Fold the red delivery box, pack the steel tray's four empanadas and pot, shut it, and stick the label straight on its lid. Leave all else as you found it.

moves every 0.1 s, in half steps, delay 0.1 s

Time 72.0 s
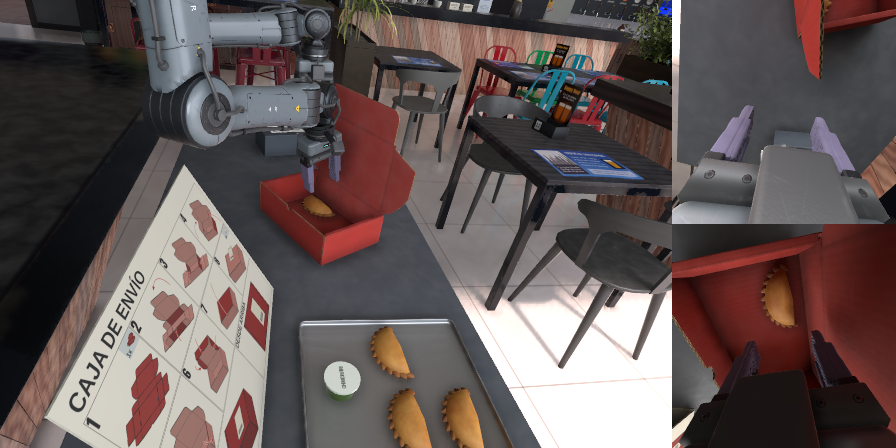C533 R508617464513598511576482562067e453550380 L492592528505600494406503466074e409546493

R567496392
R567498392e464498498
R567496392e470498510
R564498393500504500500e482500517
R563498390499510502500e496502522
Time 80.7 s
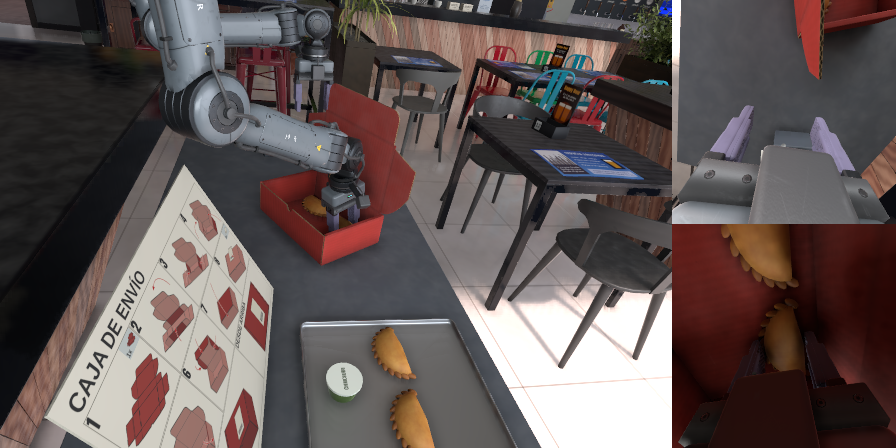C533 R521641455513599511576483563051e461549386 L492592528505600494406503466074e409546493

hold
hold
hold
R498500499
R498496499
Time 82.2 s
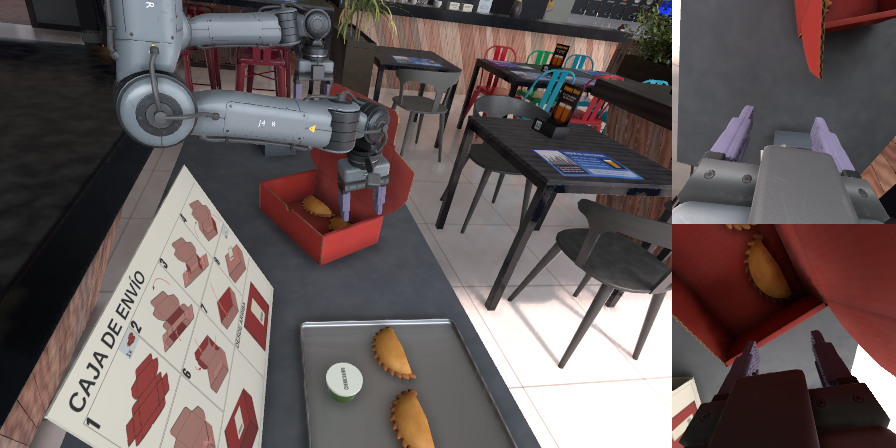C533 R528616433512599510596486525066e445550383 L492592528505600494406503466074e409546493

R524498433504588511500
R520498435504588511500
R518498433506586509500
R514500432506586509500
R509500432503586510500
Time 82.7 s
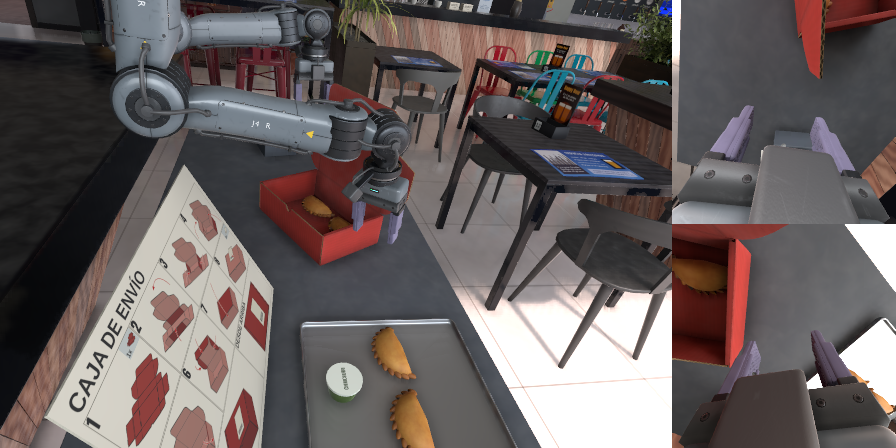C533 R535616413509599508578498438066e441550392 L492592528505600494406503466074e409546493

R509500432503586510500
R509500432502586507500
R506502432501586508500
R506502429501586508500
R509500432501586506500
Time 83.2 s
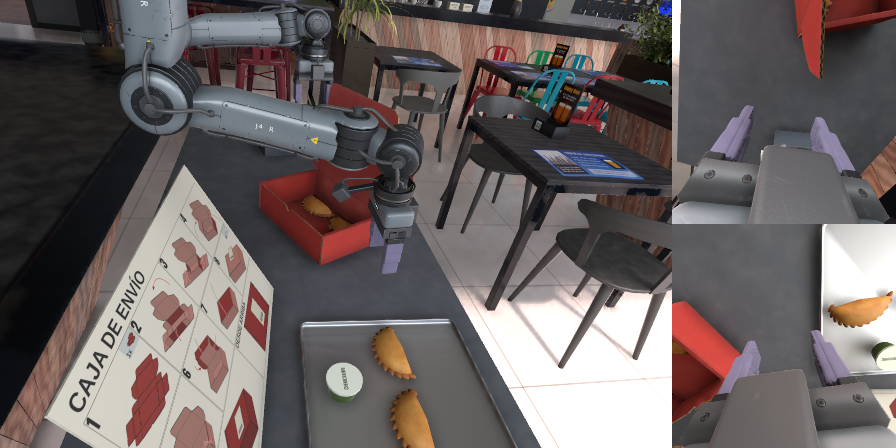C533 R536616396505600505514504401066e443550394 L492592528505600494406503466074e409546493

R509500432501586506500
R508502430500586507500
R508500430500586507500
R506504432499586504500e542500494
R508508433498586503500
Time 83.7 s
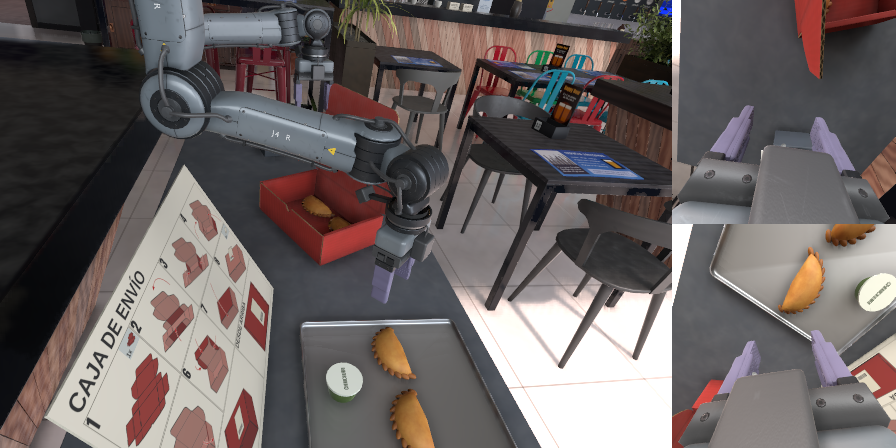C533 R538616376502600502436503424066e451550394 L492592528505600494406503466074e409546493

R508528443498578503500
R505564454498564503500
R501572476499544504500
R501540496499520502500
hold
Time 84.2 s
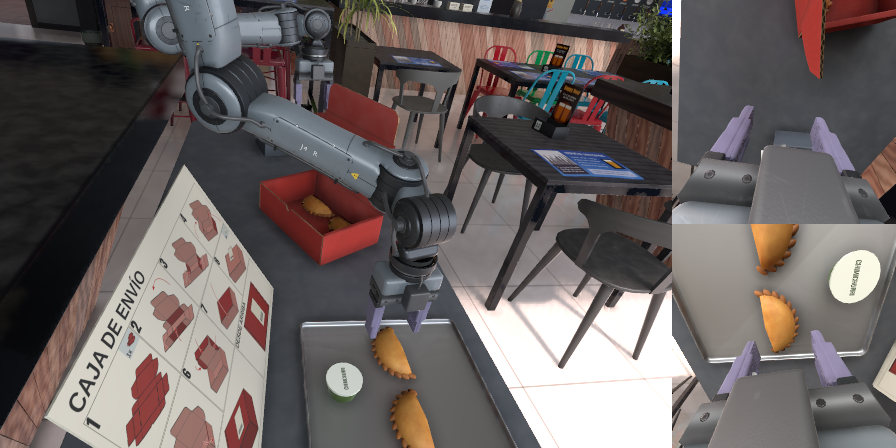C533 R540628365500600501404500473066e465548399 L492592528505600494406503466074e409546493

hold
hold
hold
R504542495
R508578493
R507562500
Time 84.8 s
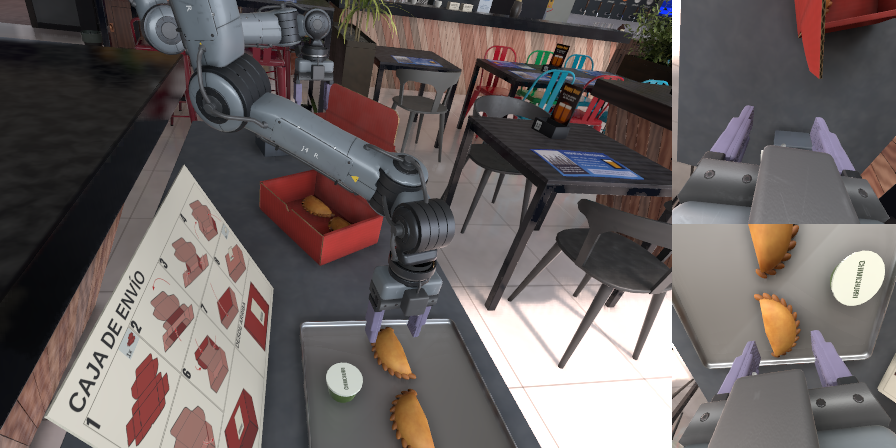C533 R540632364500600500404500474066e468548401 L492592528505600494406503466074e409546493

R503530500
R498516499
R500512500
hold
hold
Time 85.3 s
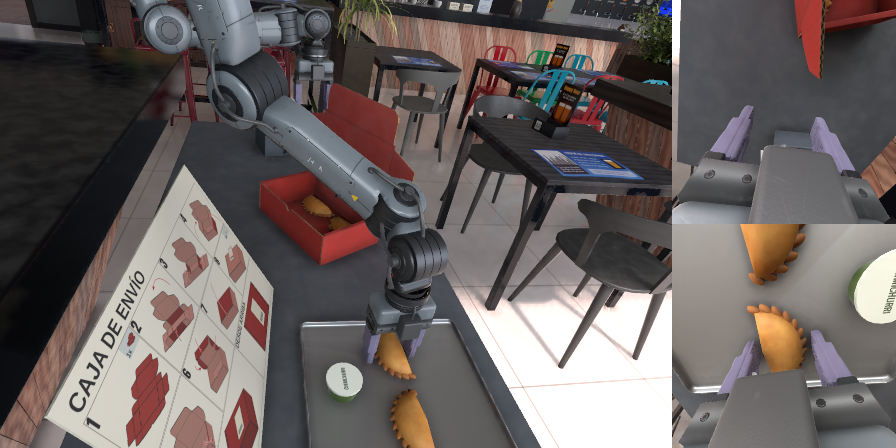C533 R541642364500600500404500473066e473546401 L492592528505600494406503466074e409546493

hold
hold
R500500500500500500497
hold
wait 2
R500500500500500500497
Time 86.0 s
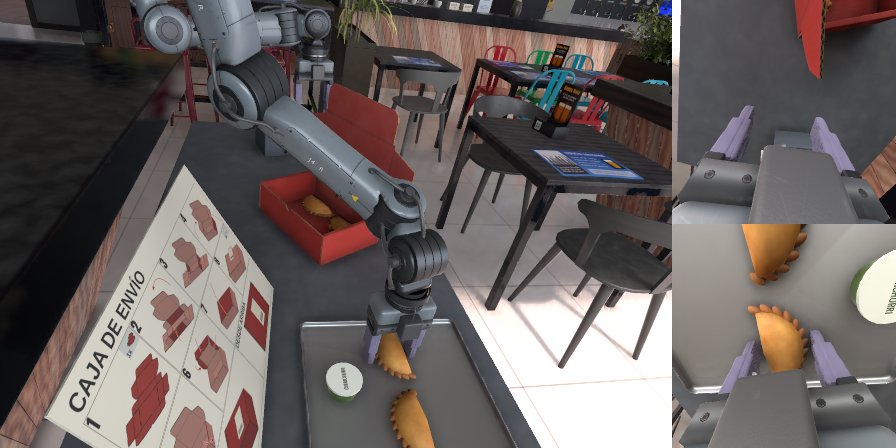C533 R541642364500600500404500473063e473546401 L492592528505600494406503466074e409546493

hold
R500500500500500500497
hold
R500500500500500500497
hold
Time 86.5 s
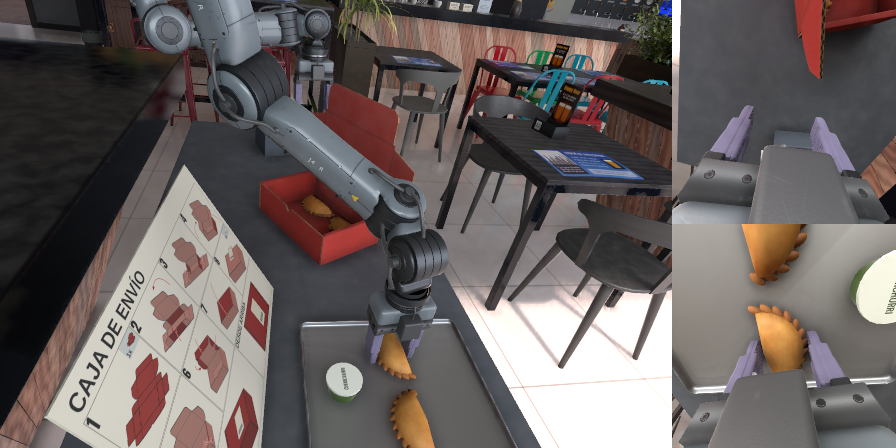C533 R541642364500600500404500473057e473546401 L492592528505600494406503466074e409546493

R500500500500500500497
hold
hold
R500500500500500500497
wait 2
R500490500
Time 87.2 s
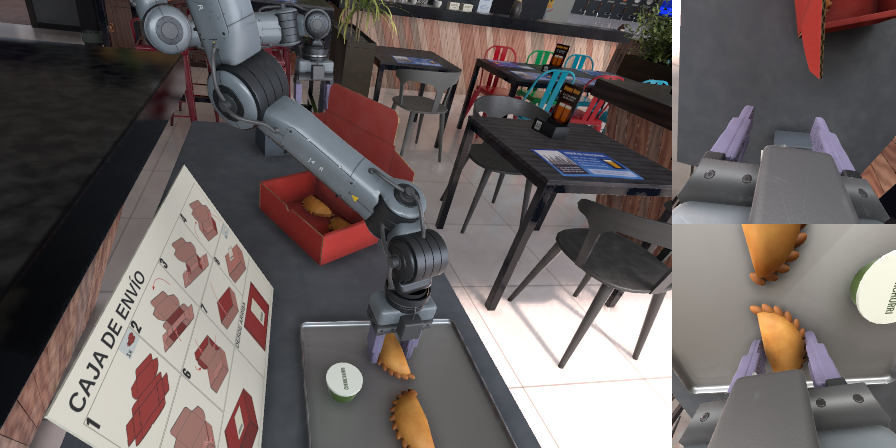C533 R541642364500600500404500473052e473546401 L492592528505600494406503466074e409546493

R500474500
R499446502500492500500
R499414504499476502500
R496410525499454502500
R493436552502432501500
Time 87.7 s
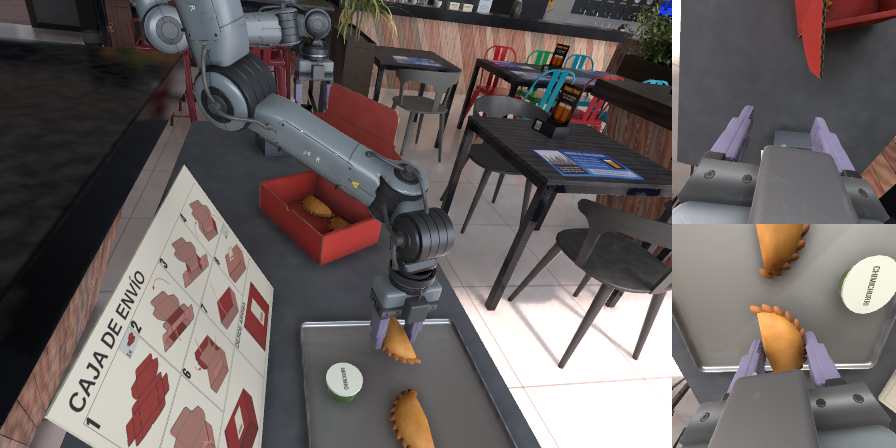C533 R541630364500600499406500465052e467548400 L492592528505600494406503466074e409546493

R489466574500418503500
R487482583500412503500
R489488584500412503500
R487490586500412503500
R490490586502412501500
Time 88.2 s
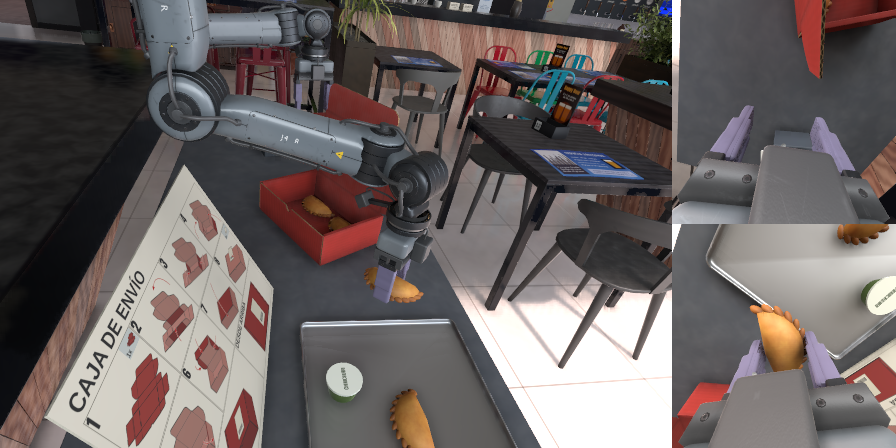C533 R538620383499600499455498411052e453550392 L492592528505600494406503466074e409546493

R490490586502412501500
R489490584502414501500
R489490584502414504500
R486492585502412504500
R486490585502412501500
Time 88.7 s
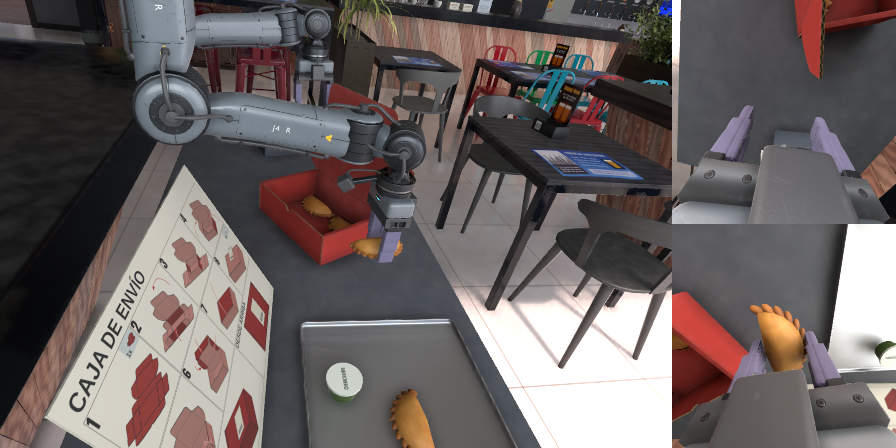C533 R535617407498600498537499407052e450550388 L492592528505600494406503466074e409546493

R475492579503414502500
R463496575502414504500
R451498571502414504500
R445500566503414502500
R440502562503414502500
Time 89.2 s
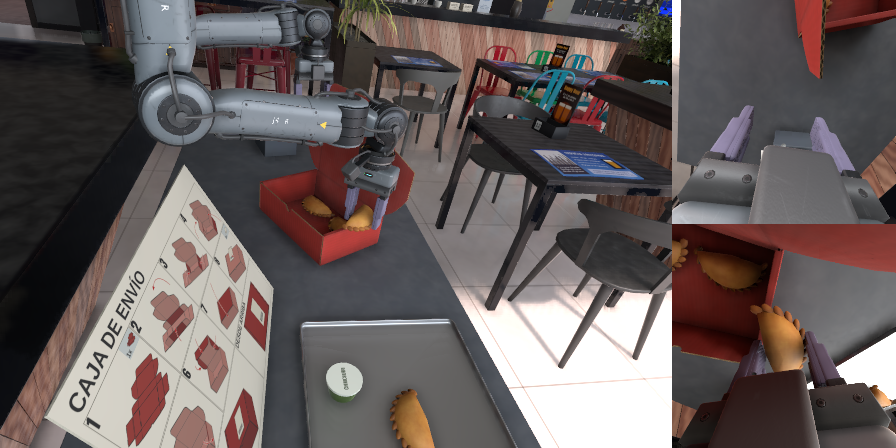C533 R525616431497600497596502474052e448550386 L492592528505600494406503466074e409546493

R438502561502414504500
R441500561504414505500
R441500561504414505500
R432502569502432504500
R420502582502460501500
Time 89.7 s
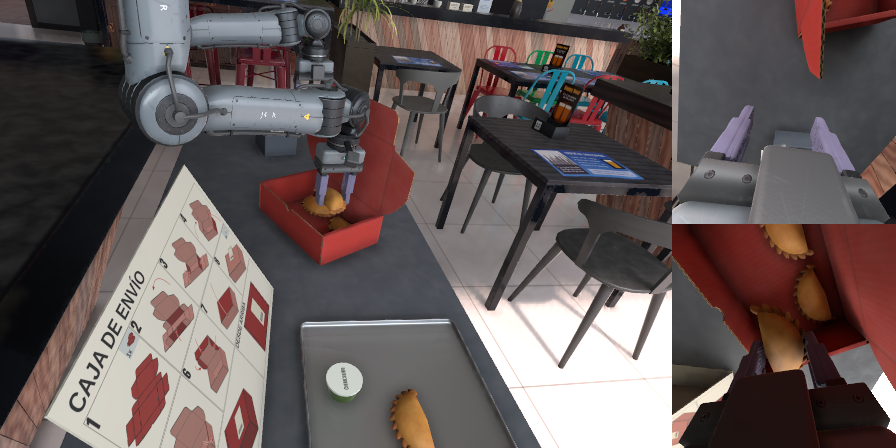C533 R507616448496600496585505553052e447550386 L492592528505600494406503466074e409546493

R416516584502482501500
R419542577
R440576552
R467608520
R490604497
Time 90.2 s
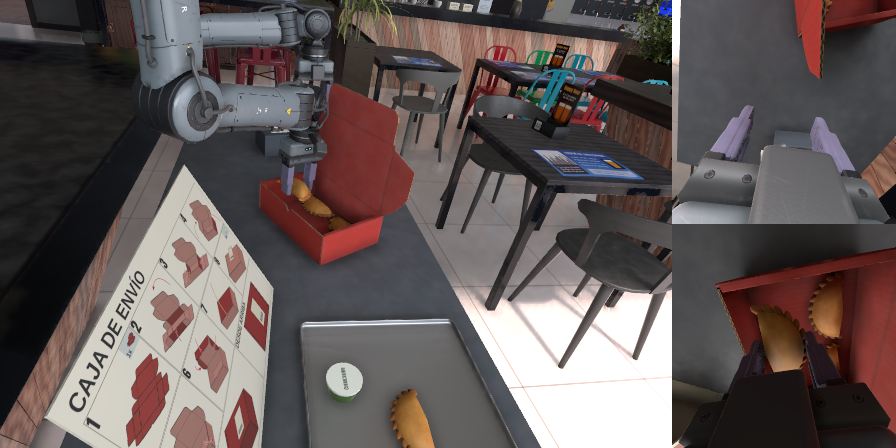C533 R489626466496600496577505564052e452550389 L492592528505600494406503466074e409546493

R499568494
R501532498
hold
hold
hold
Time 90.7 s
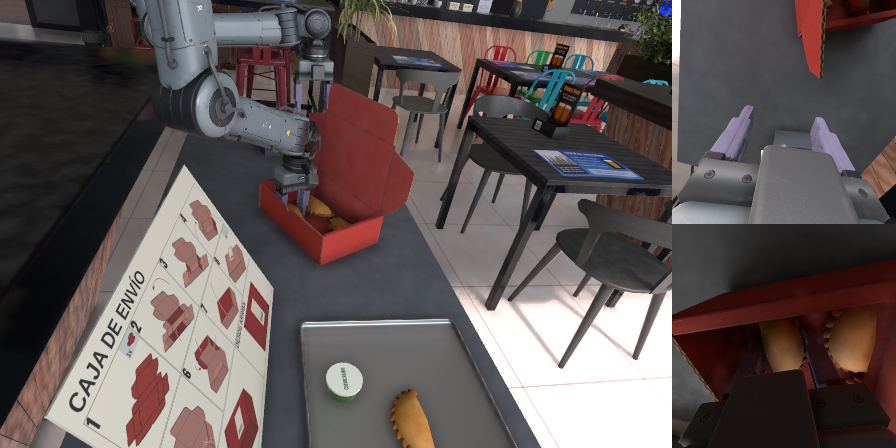C533 R487642466496600496577505563052e456550392 L492592528505600494406503466074e409546493

R501502498500500500514
R500500500
Re492500501
hold
hold
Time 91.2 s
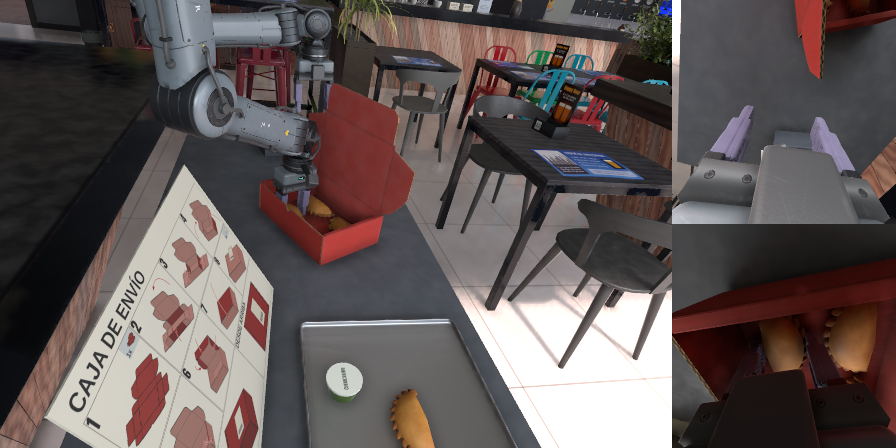C533 R487642466496600496577505563060e455550392 L492592528505600494406503466074e409546493

hold
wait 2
R500498500
R500492500
R500480500
R504438501
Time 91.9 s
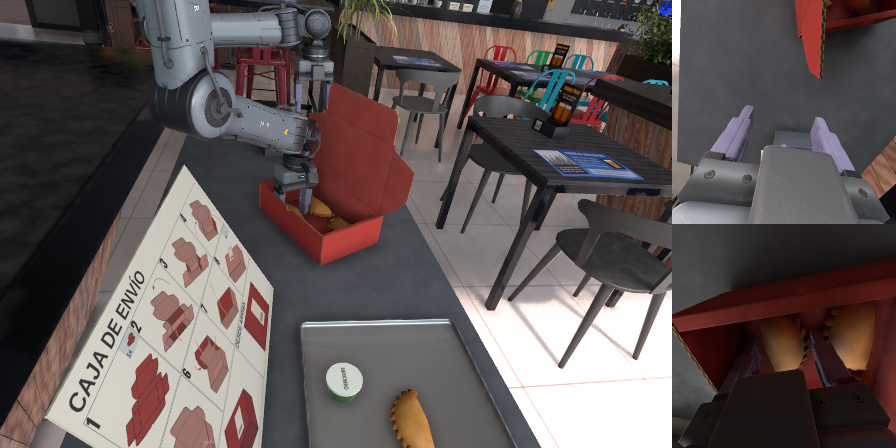C533 R487640466496600496577505563066e455550392 L492592528505600494406503466074e409546493

R513398500
R534396478
R556418452500506500500
R572452432498532499500
R579482422497560498500
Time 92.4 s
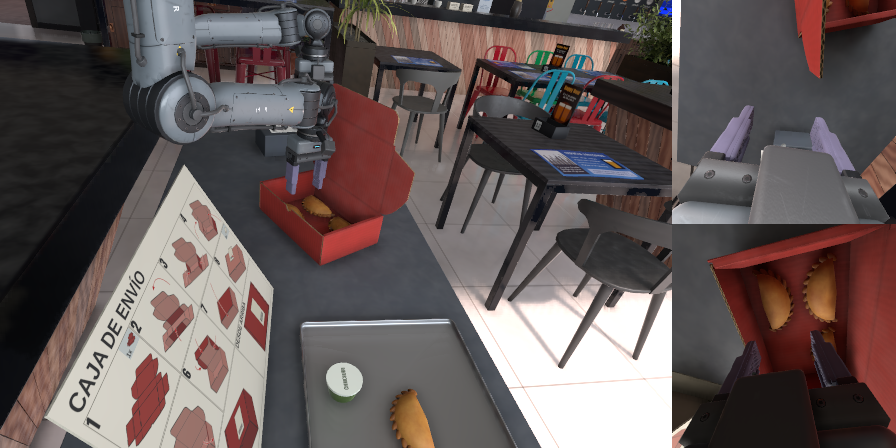C533 R498617457496600497584505555066e448550386 L492592528505600494406503466074e409546493

R580496418497576498500
R582496419497582498500
R580496421498582496500
R579498419498582496500
R576498417497584498500
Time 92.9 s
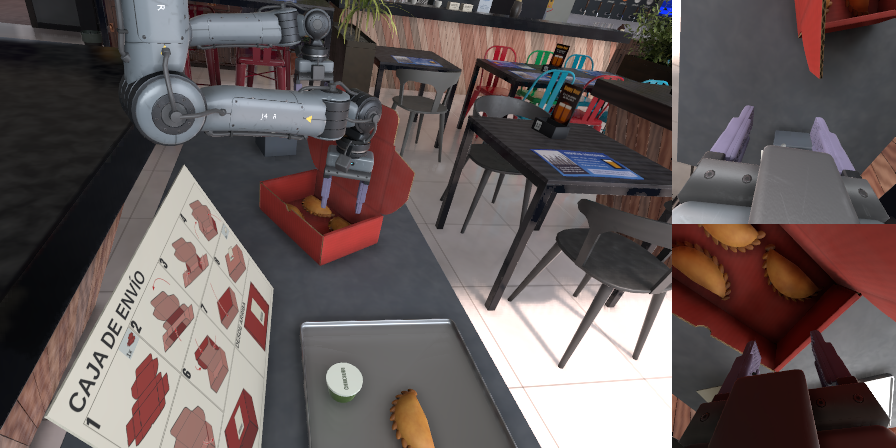C533 R518616437497600498599503490066e446550386 L492592528505600494406503466074e409546493

R571498413497584498500
R557498405496582495500
R543500397496582495500
R531500390497584498500
R522500389498584499500
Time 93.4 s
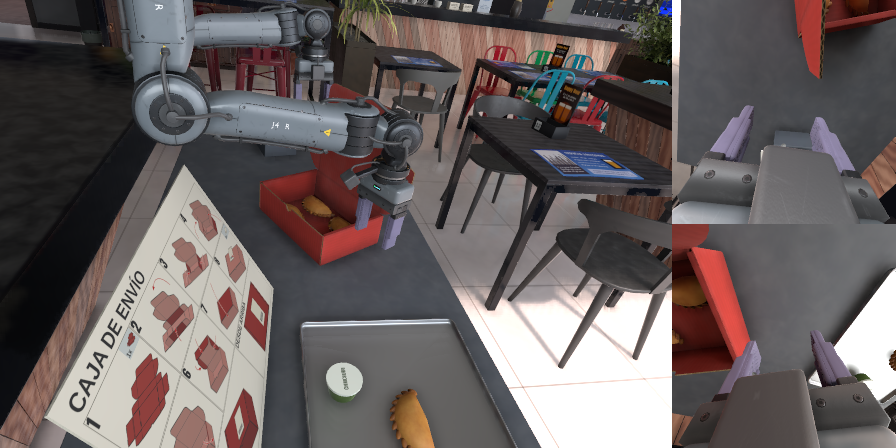C533 R534616411498600498561500421066e449550387 L492592528505600494406503466074e409546493

R515500388500582497500
R513500390498582496500
R513500390497582498500
R516500386498582499500
R516500386498582499500
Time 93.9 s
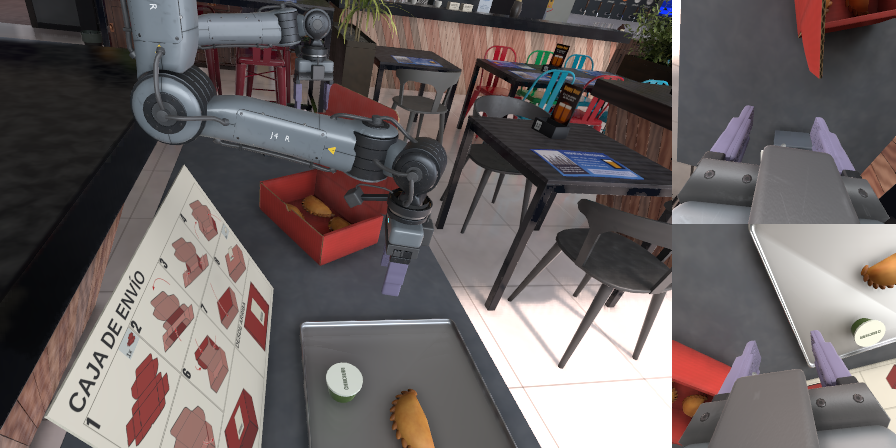C533 R538616380499600499486499401066e450550388 L492592528505600494406503466074e409546493

R515502388498582499500
R515500388498582499500
R515500388498582499500
R515504388498582499500
R515514394498580499500e579482485
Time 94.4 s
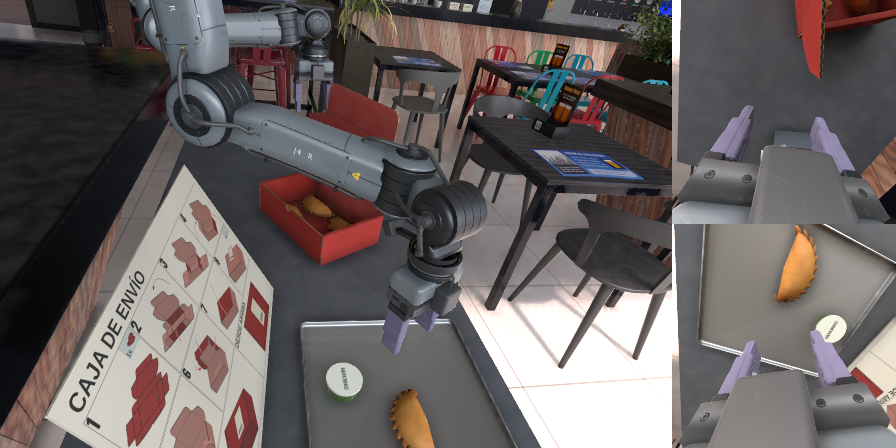C533 R542616348500600500419500441066e463549387 L492592528505600494406503466074e409546493

R512550418498564499500
R508578450500544500500
R502558481500524500500
hold
hold
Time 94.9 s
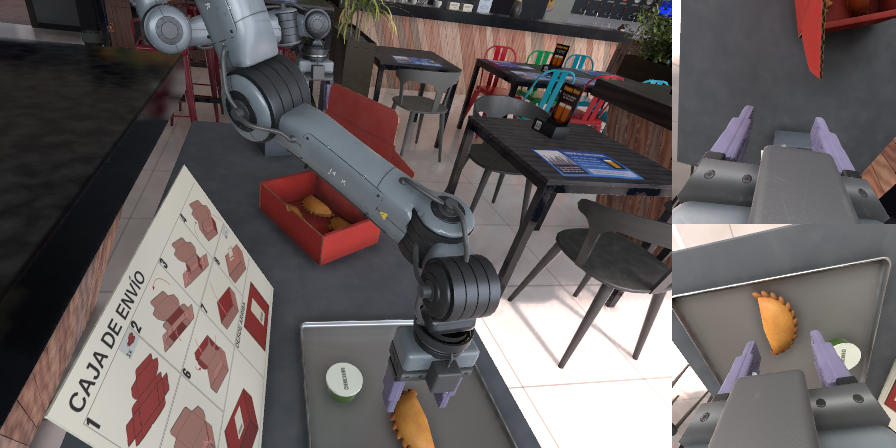C533 R544628333500600501401500483066e482544385 L492592528505600494406503466074e409546493

hold
R500502500
hold
R504522498
R508562496
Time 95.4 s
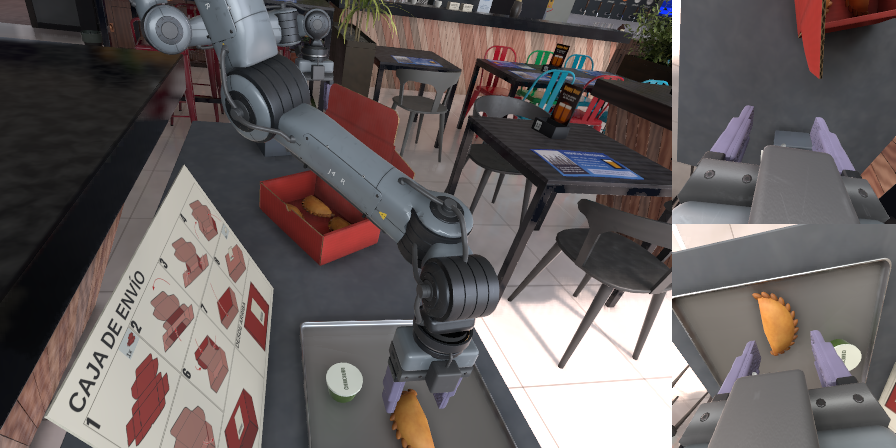C533 R545630333500600500402500482066e483544385 L492592528505600494406503466074e409546493

R508570496
R506544499
R500522500
R499512502
R500506500
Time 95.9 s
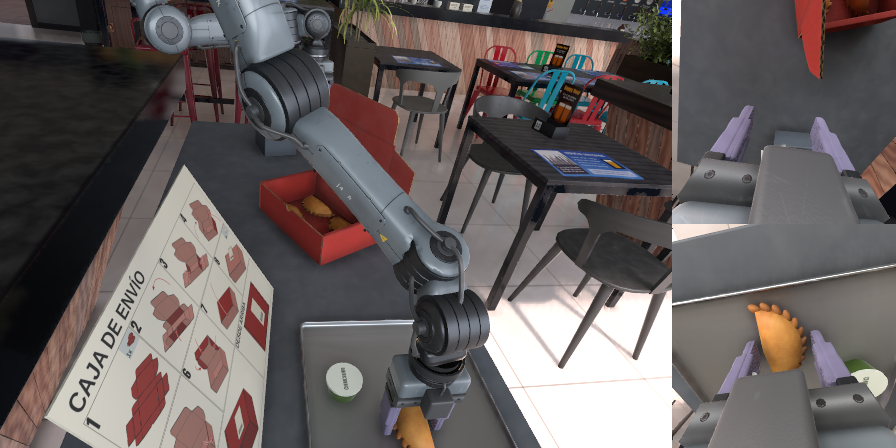C533 R546642333500600500402500482066e488541381 L492592528505600494406503466074e409546493

R501502498
hold
hold
R500500500500500500497
hold
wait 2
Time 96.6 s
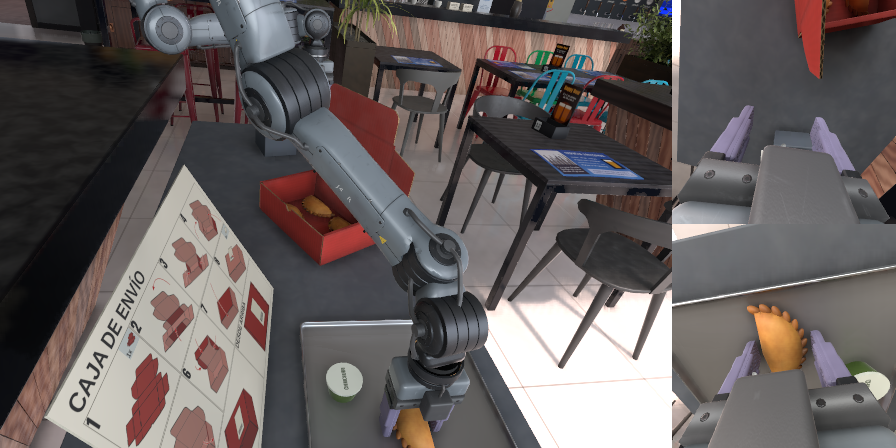C533 R546642332500600500402500482065e488541381 L492592528505600494406503466074e409546493

R500500500500500500497
hold
R500500500500500500497
hold
R500500500500500500497
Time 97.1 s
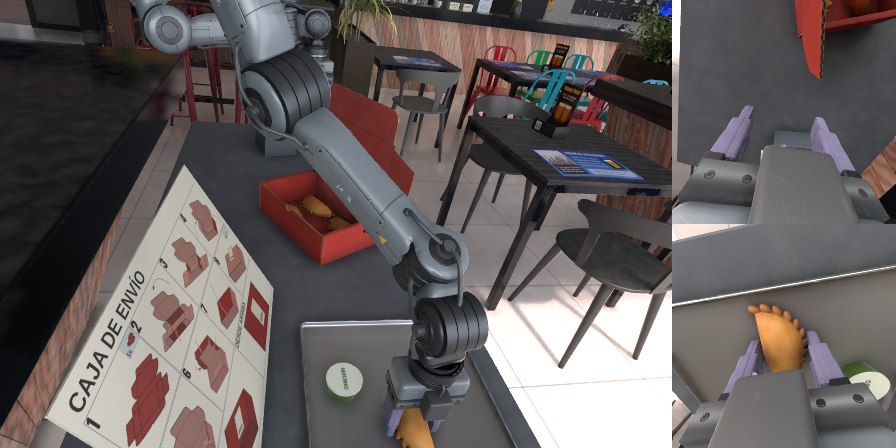C533 R546642332500600500402500482057e488541381 L492592528505600494406503466074e409546493

hold
R500500500500500500497
hold
R500496500
R500482500500500500497
R500462500500498500500
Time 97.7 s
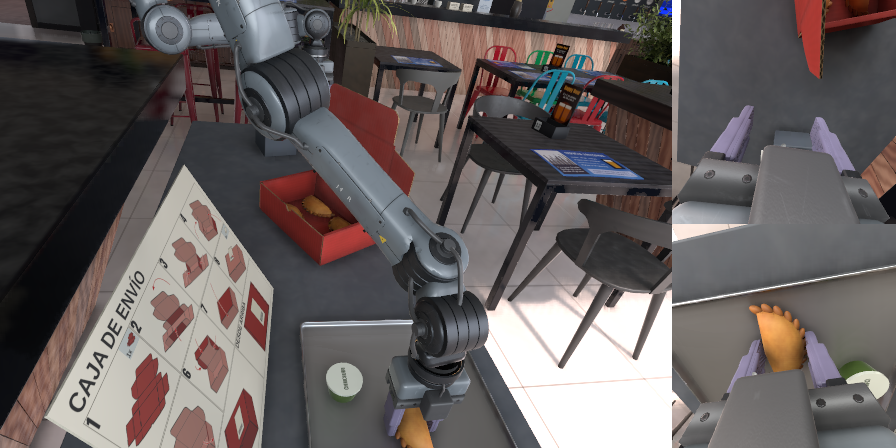C533 R546642332500600500402500482052e488541381 L492592528505600494406503466074e409546493

R500432503499486502500
R500410513499470502500
R504422538500448500500
R504452564502428501500
R505476579500418503500
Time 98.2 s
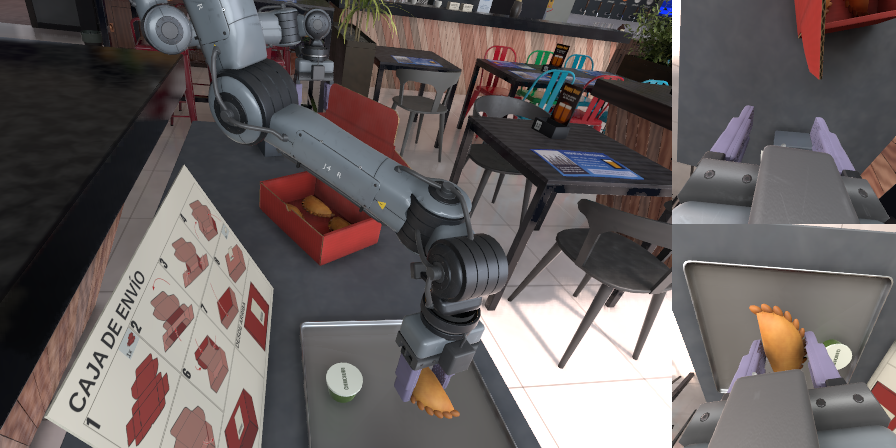C533 R546623338500600499411500454051e478546385 L492592527505600494406503466074e409546493

R504488584500416503500
R506492585500416503500
R506492585502416501500
R506492585502418501500
R506492585502418501500
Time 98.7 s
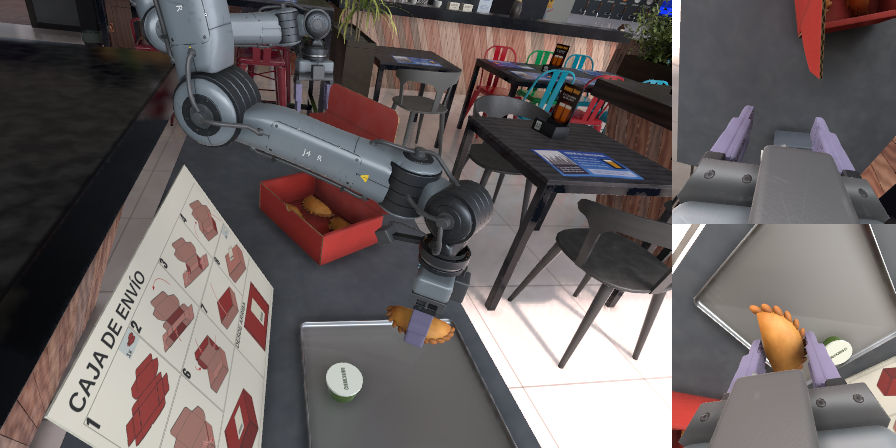C533 R548619361499600499472499404051e465549387 L492592528505600494406503466074e409546493

R506492585502418501500
R506492585502418501500
R506492585502418501500
R504492584500418503500
R504490584502418504500
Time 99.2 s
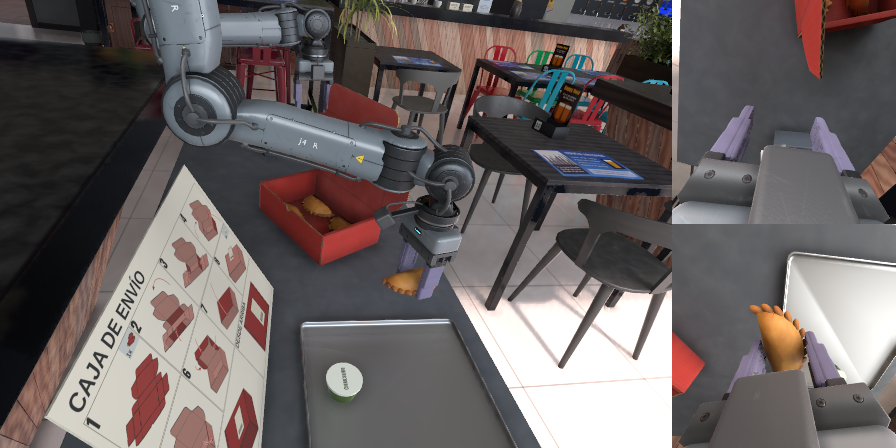C533 R549617385498600498550499413051e461550387 L492592528505600494406503466074e409546493

R498492582503420502500
R484494581503420502500
R466498575502418504500
R451500568502418504500
R444500563503418502500
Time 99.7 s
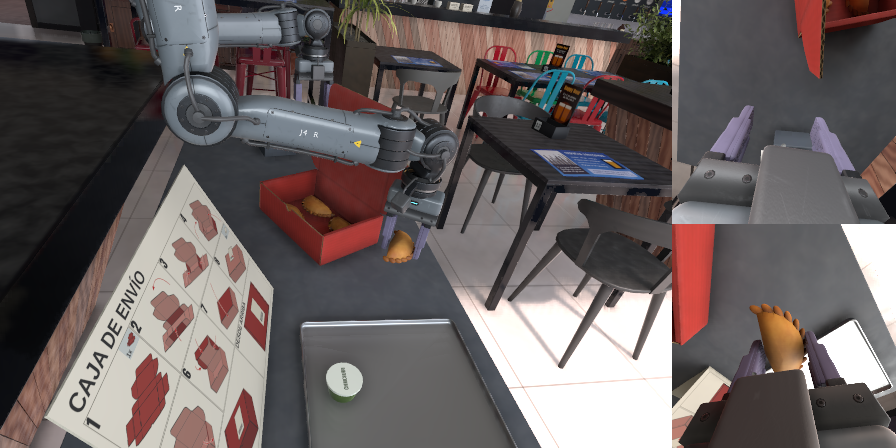C533 R544616407497600497597502475051e459550388 L492592528505600494406503466074e409546493

R441502561503418502500
R440502560502418504500
R438502561504420505500
R435502566505426504500
R425502576503452502500
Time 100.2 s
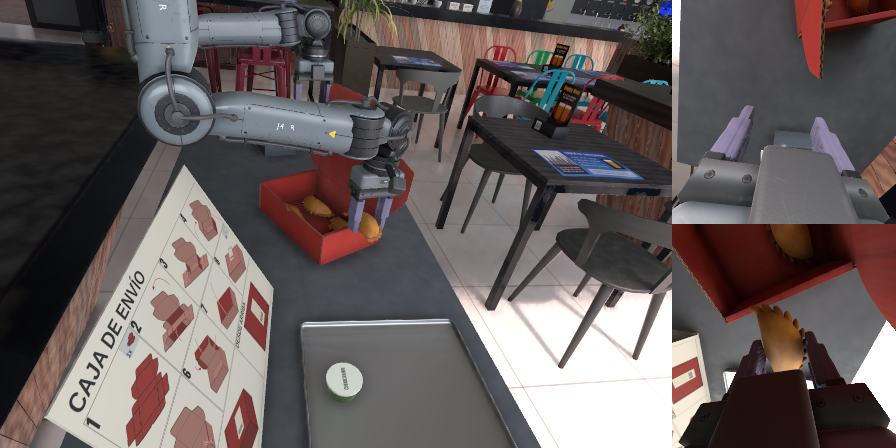C533 R528616424496600497586505551051e451550387 L492592528505600494406503466074e409546493

R418508581502482501500
R423532575
R435562559500500500500
R458594529
R482610504
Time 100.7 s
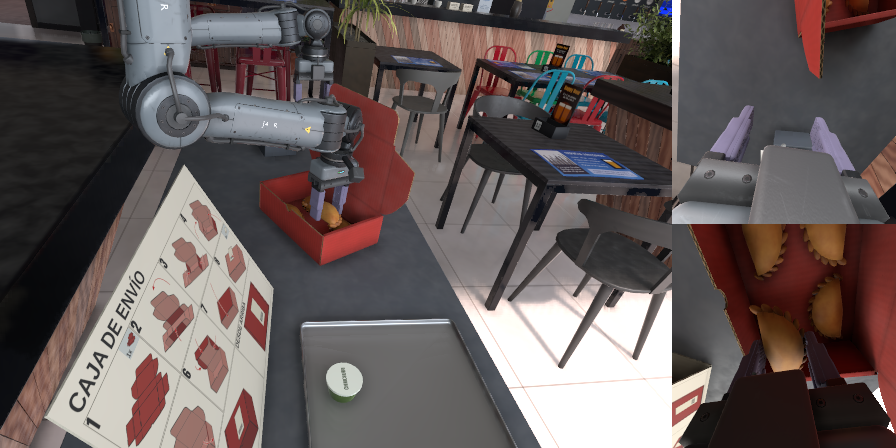C533 R507626443497600496577505564051e448550383 L492592528505600494406503466074e409546493

R498584493e525500504
R501546496
R500518500
R502506497
hold
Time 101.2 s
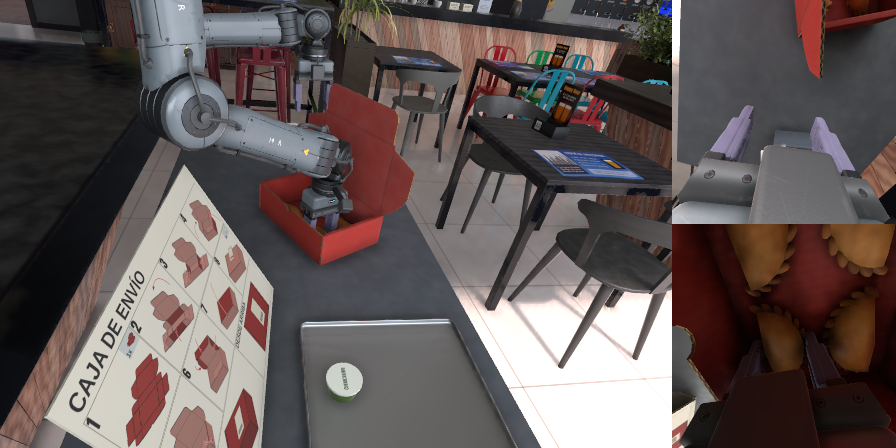C533 R506642442496600497577505563051e455550382 L492592528505600494406503466074e409546493

hold
R500500500500500500515
hold
R500498500
hold
hold
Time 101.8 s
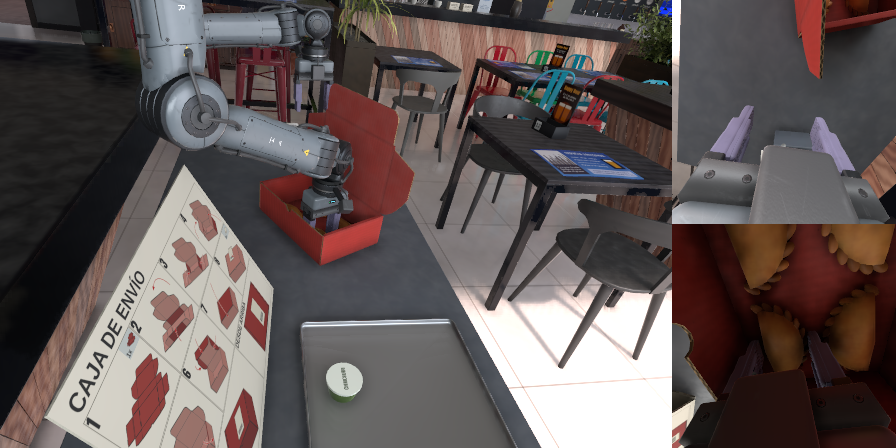C533 R506642442496600497577505563065e455550382 L492592528505600494406503466074e409546493

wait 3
R500498500
R500492500
R502478501
R505434504
R514394501
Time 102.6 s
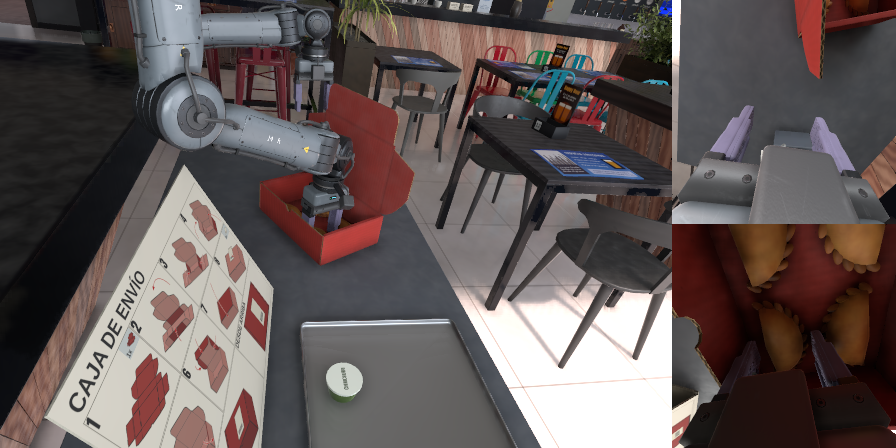C533 R506638442496600497577505563066e454550382 L492592528505600494406503466074e409546493

R541394479
R568418451499506502500
R585452431498536499500
R586480423498570496500
R570494408497584498500
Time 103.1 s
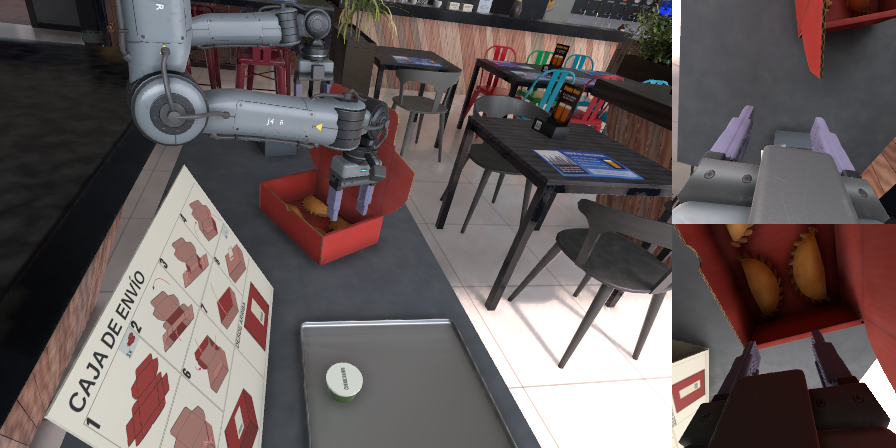C533 R524616429497600497592504540066e449550387 L492592528505600494406503466074e409546493

R550496395497588498500
R522498386498588496500
R495500381498588496500
R481502380498588496500
R480502381498588496500
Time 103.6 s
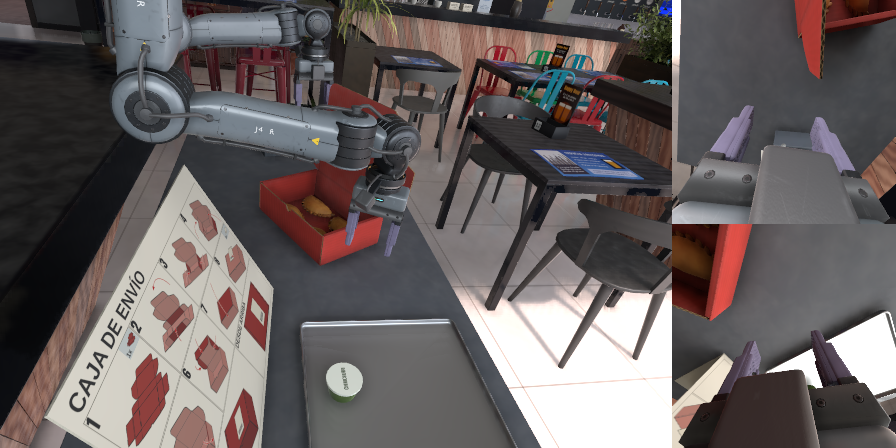C533 R529616401497600499594502466066e444550386 L492592528505600494406503466074e409546493

R480502381498588496500
R480502381497588498500
R480500381498588499500
R482500381500586497500
R480504381500586497500
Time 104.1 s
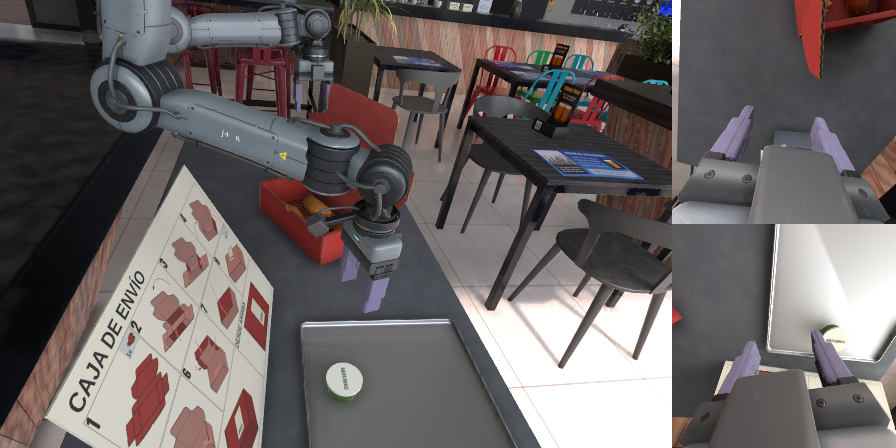C533 R523616368499600500538500407066e437549390 L492592528505600494406503466074e409546493

R480514387498584499500
R485550414498570499500
R491580446500550500500
R494560475500526500500
hold
